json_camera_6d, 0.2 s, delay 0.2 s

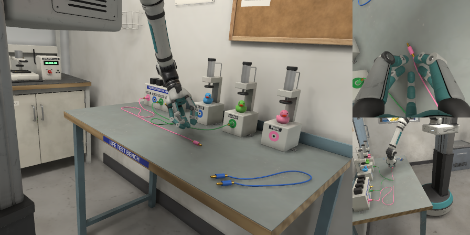R 46 23 1006, 35 91 -21, -57 39 73, 30, tips 0 -23 147, 22 -7 147, 13 19 146, -14 19 147, -22 -7 146. Base. Camera 358, 7 -96 -27
{"arm": {"position": [0.046, 0.023, 1.006], "rotation": [-0.746, 0.130, -0.653, -0.568, 0.387, 0.726], "gripper": 0.030, "thumb": [0.000, -0.023, 0.147], "index": [0.022, -0.007, 0.147], "middle": [0.013, 0.019, 0.146], "ring": [-0.014, 0.019, 0.147], "little": [-0.022, -0.007, 0.146]}, "base": [0.000, 0.000, 0.000]}

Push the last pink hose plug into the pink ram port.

{"arm": {"position": [0.049, 0.029, 1.004], "rotation": [-0.786, 0.114, -0.607, -0.531, 0.378, 0.758], "gripper": 0.030, "thumb": [0.000, -0.023, 0.147], "index": [0.022, -0.007, 0.147], "middle": [0.014, 0.019, 0.146], "ring": [-0.014, 0.019, 0.146], "little": [-0.022, -0.007, 0.146]}, "base": [0.000, 0.000, 0.000]}
